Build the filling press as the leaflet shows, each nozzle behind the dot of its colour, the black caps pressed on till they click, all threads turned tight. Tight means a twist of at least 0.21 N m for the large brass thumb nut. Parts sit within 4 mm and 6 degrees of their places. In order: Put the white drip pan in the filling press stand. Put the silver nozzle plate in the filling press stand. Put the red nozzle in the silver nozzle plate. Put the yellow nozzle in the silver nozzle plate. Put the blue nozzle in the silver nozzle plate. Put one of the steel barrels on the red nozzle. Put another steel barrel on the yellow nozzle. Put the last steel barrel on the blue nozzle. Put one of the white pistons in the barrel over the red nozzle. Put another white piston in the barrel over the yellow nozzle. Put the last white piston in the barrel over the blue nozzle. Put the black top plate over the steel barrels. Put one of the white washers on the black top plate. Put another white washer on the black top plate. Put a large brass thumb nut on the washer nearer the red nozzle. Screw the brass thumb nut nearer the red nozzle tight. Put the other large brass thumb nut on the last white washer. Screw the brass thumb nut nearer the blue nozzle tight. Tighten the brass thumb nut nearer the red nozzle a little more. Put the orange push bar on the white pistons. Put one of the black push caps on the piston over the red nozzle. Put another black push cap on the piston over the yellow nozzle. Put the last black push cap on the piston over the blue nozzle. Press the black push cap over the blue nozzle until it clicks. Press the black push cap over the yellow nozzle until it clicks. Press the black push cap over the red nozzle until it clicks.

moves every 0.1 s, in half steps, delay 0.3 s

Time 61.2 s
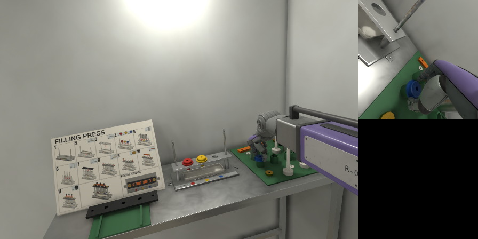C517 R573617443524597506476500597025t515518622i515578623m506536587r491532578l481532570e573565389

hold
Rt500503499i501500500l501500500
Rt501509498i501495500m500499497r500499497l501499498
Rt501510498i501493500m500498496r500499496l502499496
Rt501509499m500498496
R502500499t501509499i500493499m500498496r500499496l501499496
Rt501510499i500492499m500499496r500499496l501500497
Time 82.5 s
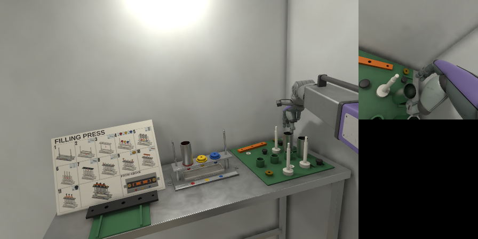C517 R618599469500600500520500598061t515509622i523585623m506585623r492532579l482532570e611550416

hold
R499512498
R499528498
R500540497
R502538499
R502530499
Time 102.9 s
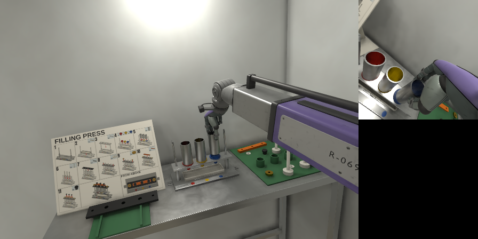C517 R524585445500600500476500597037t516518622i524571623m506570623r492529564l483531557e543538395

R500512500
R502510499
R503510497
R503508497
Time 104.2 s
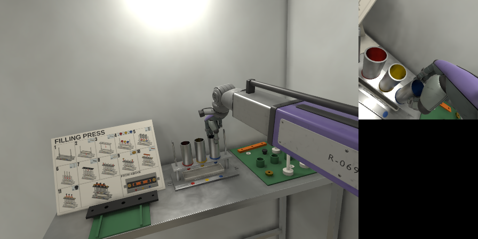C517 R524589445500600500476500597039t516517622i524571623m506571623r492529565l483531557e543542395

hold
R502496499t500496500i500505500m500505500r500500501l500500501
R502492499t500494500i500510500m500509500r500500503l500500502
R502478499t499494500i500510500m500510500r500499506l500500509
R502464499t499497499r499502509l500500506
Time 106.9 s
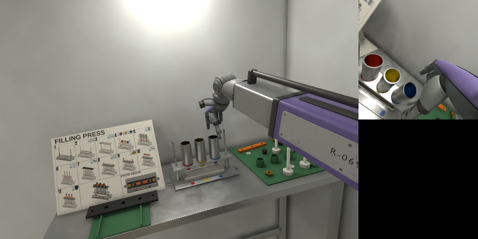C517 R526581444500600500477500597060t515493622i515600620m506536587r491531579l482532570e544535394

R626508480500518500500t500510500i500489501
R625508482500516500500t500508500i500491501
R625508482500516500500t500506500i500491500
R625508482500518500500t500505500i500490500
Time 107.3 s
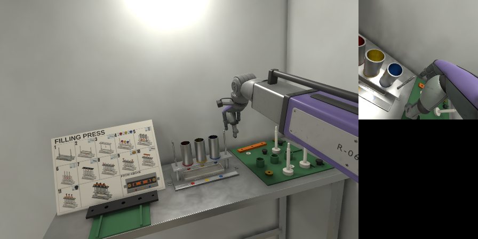C517 R545582442500600500486500599041t515506622i515587622m506536587r491531579l482532570e559537390

R622508481499518498500t500505500
R622508481500518497500t500506500i500493500
R622508481500516497500t500507500
R625508482502516499500t500508500
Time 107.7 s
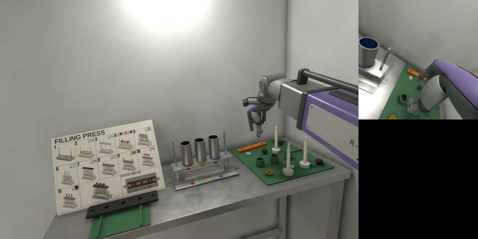C517 R572585438499600500499500600025t515516622i516574623m506536587r491531579l482532570e580539385

R623508480500516500500t500499499i500497499
R616508481499516498500t500504498i500491499m500499499r500500498l500500499
R600508484499514498500t500501500i499500500m500501500r500500499l500500501
R576506490499512498500t500502500i500502500m500501500
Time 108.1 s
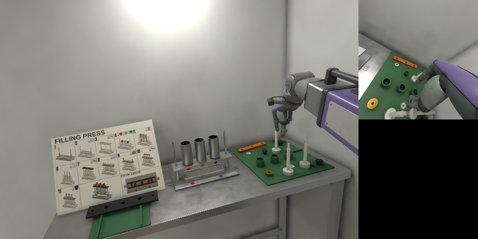C517 R593586435499600500509500600016t515522622i516569623m506536587r491531579l482532570e593540382

R544502493t501510498i501494499m500500498r500499498l501500499
R519500497t501518495i502483496m500498496r500499496l501499496
Rt502521493i503480494m500498496l502499496
Rt499495502i499509501m500500502r500500501l500501502
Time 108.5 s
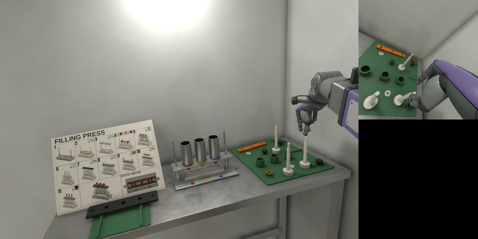C517 R613588432499600500518500598012t515524622i515566623m506537587r491531578l482532570e606541379

Rl500501502
hold
Rl500500502
Rl500500502
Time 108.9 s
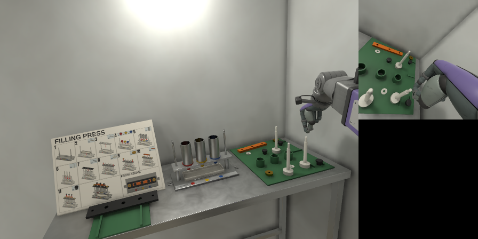C517 R615588432500600500519500598000t516540618i517553620m506535583r491531575l483531567e608542379

R499500498
hold
hold
hold
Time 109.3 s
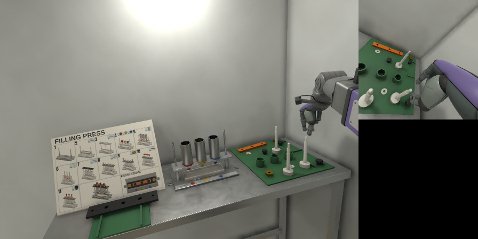C517 R615588432500600500519500598010t515527622i515568623m506536587r491531578l482532570e608542379

R502512499
R502526499
R502540499
R499544498
R499542498
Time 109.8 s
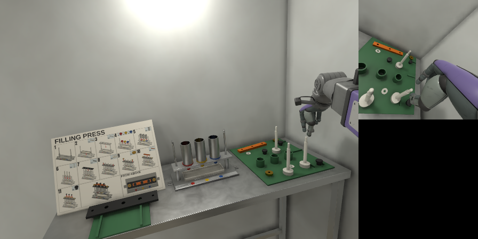C517 R615590432500600500519500598010t515527622i515568623m506536587r491531578l482532570e608542379

R500536500502502499500
R502524499
R502514499
hold
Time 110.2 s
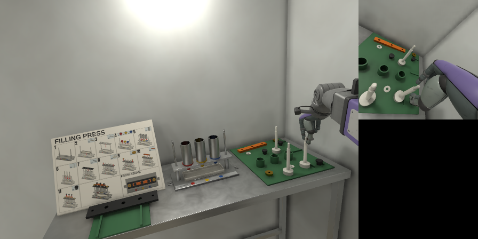C517 R614598432500600500519500598010t515527622i515568623m506536587r491531578l482532570e608549379

hold
hold
Rt500502500i500502500
Rt500505500i500499500
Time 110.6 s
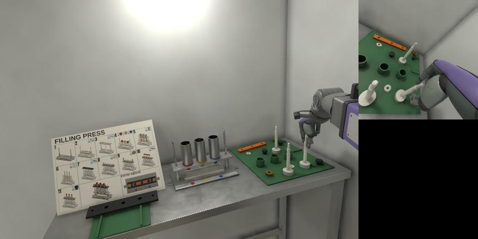C517 R615601432500600500520500598010t515527622i515568623m506536587r491531578l482532570e607552379

Rt500505500
Rt500505500i500499500
Rt500504500i500498500
Rt500504500
Rt500504500
Rt500504500i500498500
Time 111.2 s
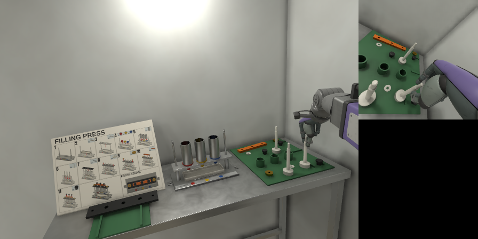C517 R615601432500600500520500598004t515533622i515567623m506536587r491531578l482532570e607552379

Rt500503500i500498500
Rt500504500i500498500
Rt500504500i501496499
Rt500504500i501495499
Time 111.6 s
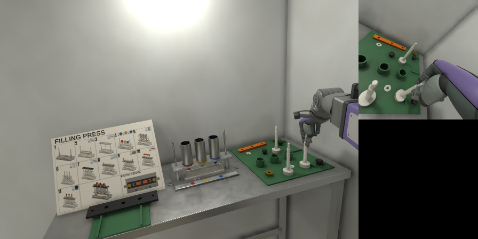C517 R615601432500600500520500598000t515537622i515565623m506536587r491531578l482532570e607552379

Rt500500499i500501500
Rt501507497i500496500m500499499r500500498l501500500
Rt501514494i501489498m500498496r500499496l501500497
Rt502518492i503483495l502499496
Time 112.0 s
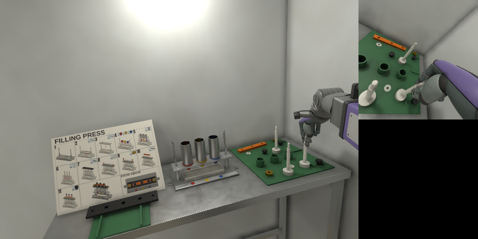C517 R615601432500600500520500598000t515538623i516563622m506536587r491531578l482532570e607552379

Rm500498496r500499496
R500486497t502519492i503483495m500498496r500499496l502499496
R499472498m500498496r500499496l501499496
R492452499m500498496r500499496
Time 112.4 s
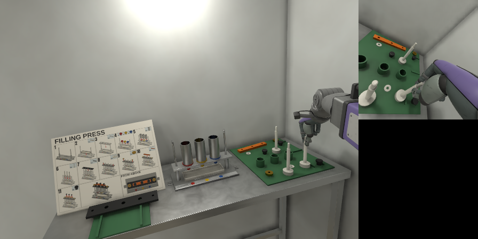C517 R615601432500600500520500598000t515540621i517561622m506535585r492530575l483531566e607552379

R482438500m501498496r500499496l501499496
R457428500t503518492m501499496r500499496l501500497
R433428502m501499496r500499496
R410434504m500499496r500499496l500501498
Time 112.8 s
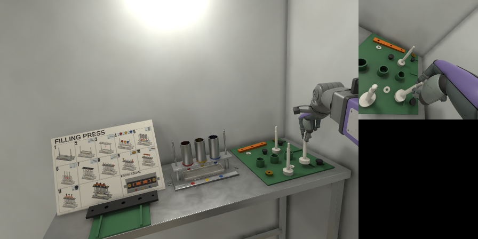C517 R613593432501600500520500598000t515540621i517562622m506535582r492529571l484530562e606546379

R400442504
R393450505m500499496r500500496l500501498
R390454505
R388458505m500499496
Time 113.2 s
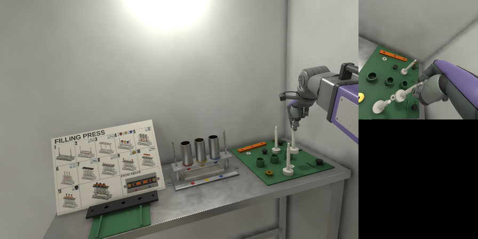C517 R598580432501600500520500598000t515541621i517562622m507534579r492528567l483530558e593535380

R389458504m500499496r500501498
R389460504
R390458505m500499496r500501498
R390458505m500499496r500500498
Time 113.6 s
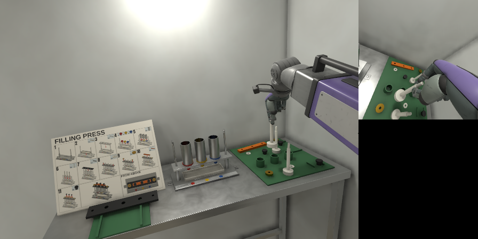C517 R576572434501600500520500598000t515541621i517562622m507533575r492528565l483531557e576529381

R390458505
R389460504
R389460504
R390458505500500503500
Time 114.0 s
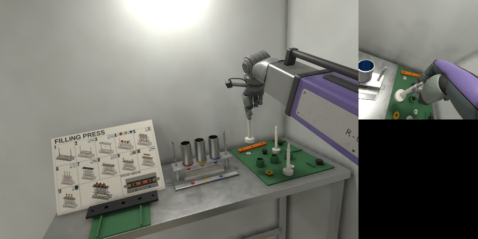C517 R557565435501600500520500598000t515541621i517562622m507532571r492529565l483531556e562523383

R390458505
R390458505
R389460504t504517493
R389460504
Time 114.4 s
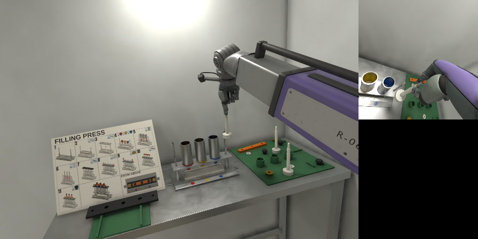C517 R533556436500600500520500598000t515541621i517562622m507532571r492529564l483531556e540515386

R389466504
R395480504
R402500503
R428524502
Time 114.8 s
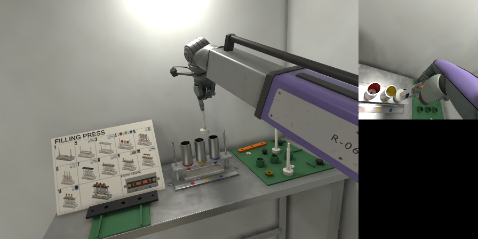C517 R513550437500600500520500598000t516541622i517562622m507532571r492529564l483531556e525510388

R456540501
R482540500
R493530498
R500516497
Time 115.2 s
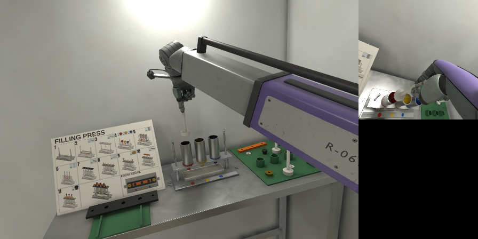C517 R495553438500600500520500598000t516541622i517562622m507532570r492529564l483531556e507511390

hold
hold
hold
hold
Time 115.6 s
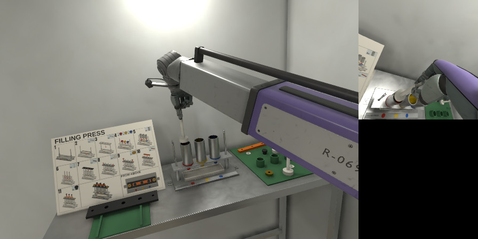C517 R494558438500600500520500598000t516541622i517562622m507532570r492529564l483531556e506515390

R504496499
hold
R506496498
hold
hold
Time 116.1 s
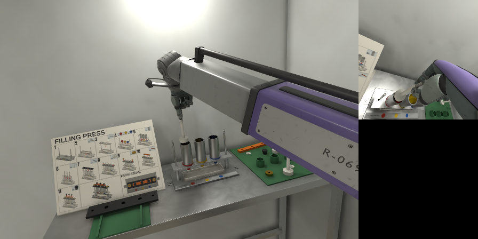C517 R494557438500600500520500598000t516541622i517562622m507532570r492529564l483531556e506515390

hold
R503500497
R506504498
hold
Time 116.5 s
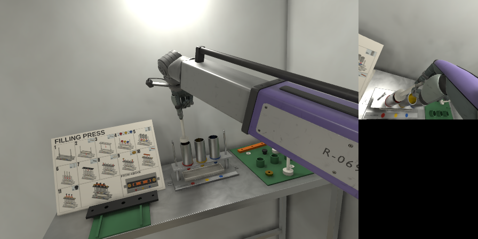C517 R495557438500600500520500598000t516541622i517562622m507532570r492529564l483531556e507514390

hold
hold
R503502497500498500500
R503508497
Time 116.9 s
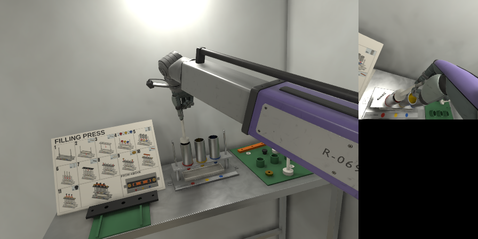C517 R495558438500600500520500598000t516541622i517562622m507532570r492529564l483531556e507515390

R503512497
R502512499
hold
hold
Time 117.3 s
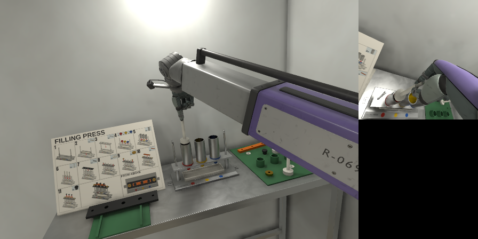C517 R495559438500600500519500598000t516541622i517562622m507532570r492529564l483531556e507516390

hold
R503514497
R503530497
R503548497
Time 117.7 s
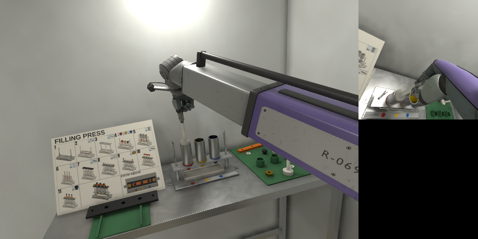C517 R495561438500600500519500598000t516541622i517562622m507532570r492529564l483531556e507518390

R502554499
R502558499
R502554499
R504544499
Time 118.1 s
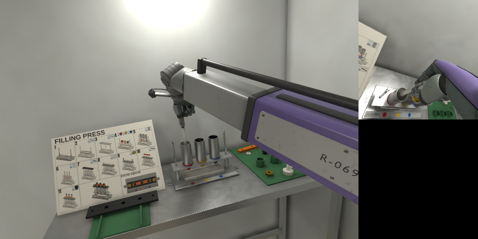C517 R495569438500600500519500598000t516541622i517562622m507532570r492529564l483531556e507525389

R504530499
hold
R502502499
hold
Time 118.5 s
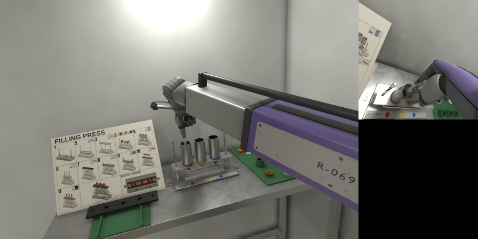C517 R495579438500600500519500598000t516541622i517562622m507532570r492529564l483531556e508533389

hold
R503498497t502509497i501491498r500500499
R503500497t500501500i500501500r499500500
Rt500499500r499500500
Rr500500499
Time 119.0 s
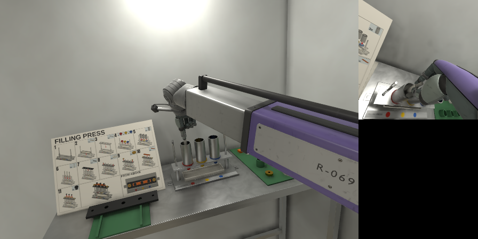C517 R495579438500600500519500598000t516541622i517562622m507532570r492529564l483531556e507533389

Rt500499500i499500500r501500500
Rt500499499i500501500
R503496500t500495499i500505500m500500501l500500501
R503492500t500487499i500508500m500500503r499500504l499500502
R502476499t499488500i499507500m500502511r499502509l499500509
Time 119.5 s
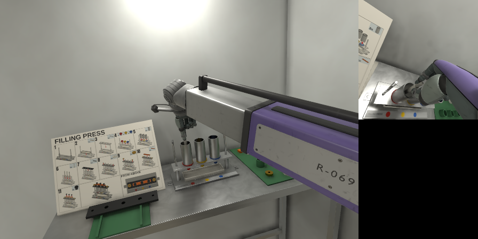C517 R495579438500600500519500598000t516539622i517564622m507532570r492529565l483531556e508534389

R507458499i499504500m500501508l500500506
R527450506i499500500r499502508l500501509
R554454514i500498500m500501506r499501505l500501507
R585474521500498500500i500497500
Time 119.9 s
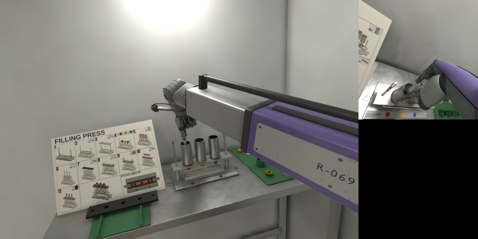C517 R495578438500600500519500598007t516529621i516571623m507532574r492529569l482531559e508532389

R606494527
R617508531500498500500m500501503l500501502
R620512531500498500500m500501502
R620512531500496500500m500501502
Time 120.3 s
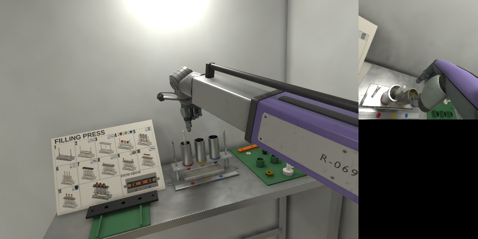C517 R504570440500600500519500598011t515526622i516570623m507534583r491531578l482532569e515526391

R618510532m499502502
R618510532
R620512531502498499500
R620512531
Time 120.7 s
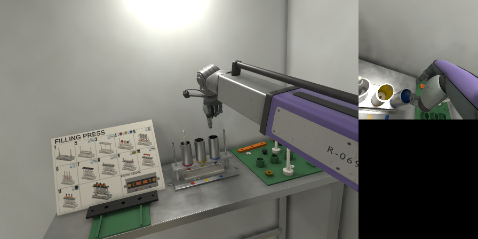C517 R526572446500600500517500599011t515526622i516569623m507535586r491531578l482532570e535528396

R620512531502498499500
R618510532500498500500
R618510532500496500500
R618510532
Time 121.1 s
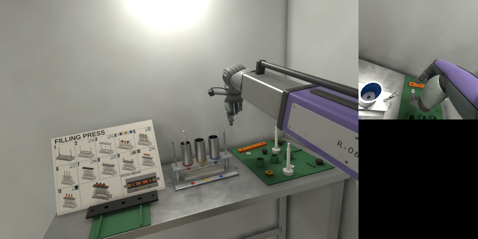C517 R549575453500600500515500599012t515526622i516569623m506536587r491531578l482532570e554530401

R620512531502498499500
R620512531502498499500
R616514529
R610524529500498500500
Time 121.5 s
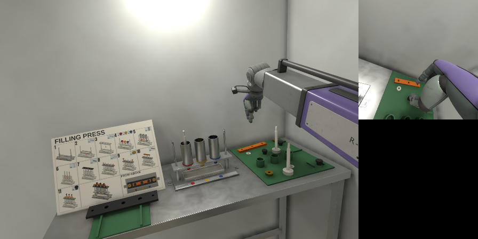C517 R574578460500600500513501599012t515526622i516569623m506536587r491531578l482532570e579532408

R597532527
R567538516502498499500
R536536508
R511522501
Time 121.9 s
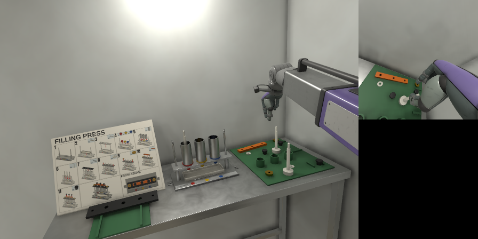C517 R594581465500600500512500599012t515526622i516569623m506536587r491531578l482532570e593535413

hold
hold
hold
hold
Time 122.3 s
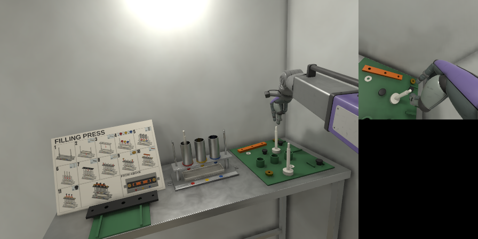C517 R603588468500600500511500599012t515526622i516569623m506536587r491531578l482532570e601541415

hold
R499498498
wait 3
R500512497
R500528497
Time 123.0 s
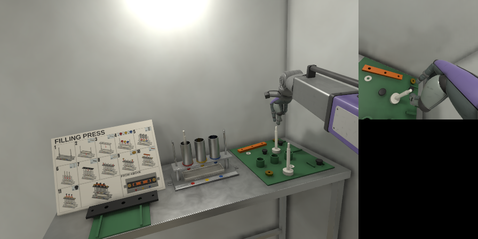C517 R603588468500600500511500599012t515526622i516569623m506536587r491531578l482532570e600541415

R500540497
R500544497
R500542497
R500534497
R500524497
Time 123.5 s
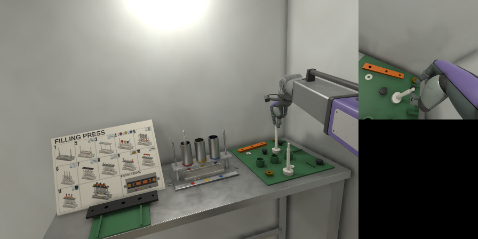C517 R602593468500600500511500599012t515526622i516569623m506536587r491531578l482532570e600545415

R502514499
hold
R502500499
hold
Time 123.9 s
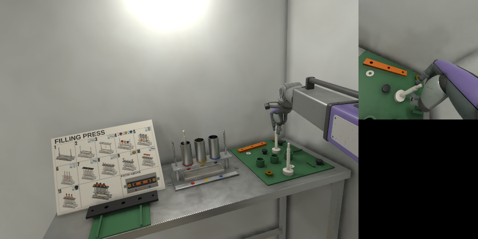C517 R602600468500600500511500599012t515526622i516569623m506536587r491531578l482532570e600551415

hold
Rt500502501i500497500
Rt500504500i500495499
Rt500504500
Rt500505500i500496500
Rt500504500i500501500
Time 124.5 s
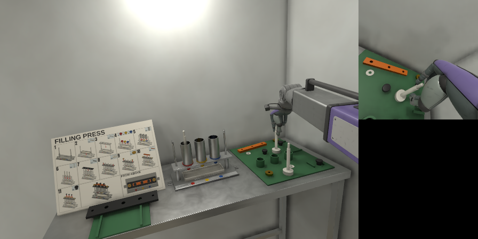C517 R602601468500600500511500599012t515526622i516569623m506536587r491531578l482532570e600552415

Rt500504500
Rt500504500i500499500
Rt500504500i501496499
Rt500504500
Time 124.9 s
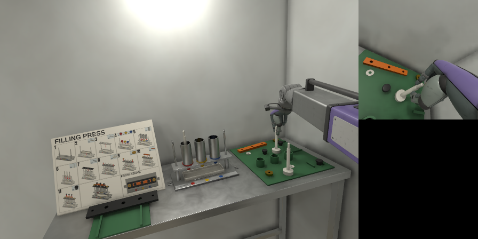C517 R602601468500600500511500599004t515531622i516564622m506537587r491531578l482532570e600552415

Rt500504500i500498500
Rt500504500i499503501
Rt500499500
Ri500499500
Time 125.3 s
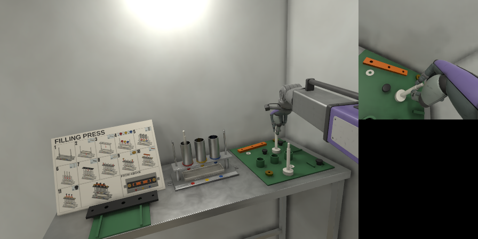C517 R602601468500600500511500599000t515536622i516561622m506537587r491531578l482532570e600552415

Ri501496499
Ri501495499
hold
Ri499503501
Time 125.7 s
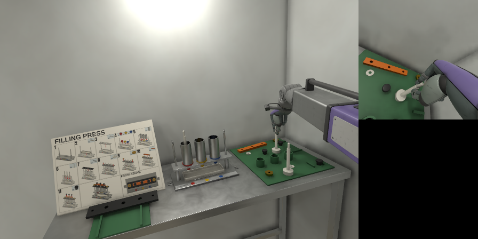C517 R602601468500600500511500599000t515536622i516564622m506537587r491531578l482532570e600552415

Rt500507498i499502501m500499499
Rt501514495i500494499m501498496r501499496l501499497
Rt502520492i502484496l501499496
Rm501498496r500499496l502499496
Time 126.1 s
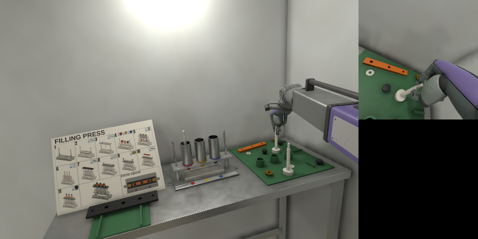C517 R602601468500600500511500599000t515535622i516562622m506537587r491531578l482532570e600552415

Rt502518493i503484495m500498496r500499496l502500496
R500490497t502519493m500498496r500499496l501500496
R500478497m500498496r500499496l501499496
R499460498t502518493m500498496r500499496l500499496
